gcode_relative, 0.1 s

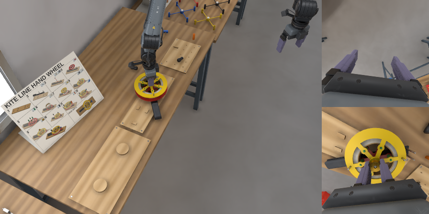R 263 -643 900, -3 3 -100, -99 13 3, 27. L 463 -18 1118, 0 0 -100, 0 100 0, 94. Base. Camera 1260 -938 2097, -55 20 -81, 34 94 0

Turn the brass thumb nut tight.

T1 G91 G1 X1.0 Y0.0 Z4.4 A-0.4 B-0.5 C-1.5 S0.0
